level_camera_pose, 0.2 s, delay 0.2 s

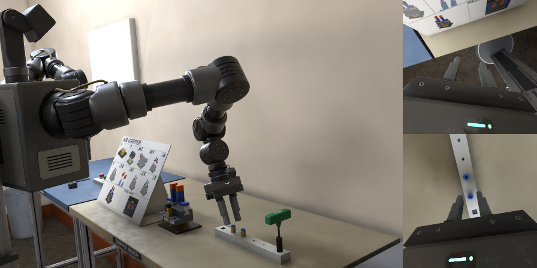R 62 432 1212, 19 95 -26, -81 0 -58, 31. L -446 273 1532, 0 100 0, 9 0 -100, 44. Base. Camera 500, -1 14 99, 100 7 0
R516608553519595474419500442031 L388568633500600500509500400044 B500500500

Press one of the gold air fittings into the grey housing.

R516614553519595473419500442000 L389568633
